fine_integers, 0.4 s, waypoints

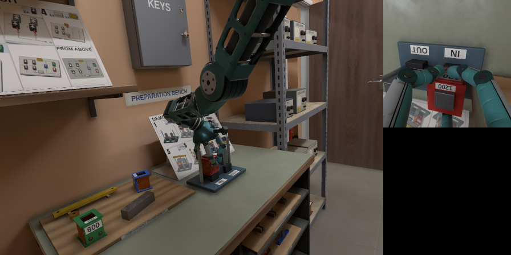R 458 -243 915, -16 -21 -96, 52 81 -26, 46, tips 0 -13 152, 8 5 151, -61 35 153. Base. Camera 30 383 1203, 63 -75 -20, -78 -62 -11
45770,-24314,91490,-8519,-28983,3756,4566,0,-1275,15153,838,484,15100,-6145,3548,15328,0,0,0

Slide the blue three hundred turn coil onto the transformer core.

45750,-24298,91447,-8517,-28973,3742,5847,0,-1754,15246,1582,925,15253,-6693,3891,15204,2,0,3
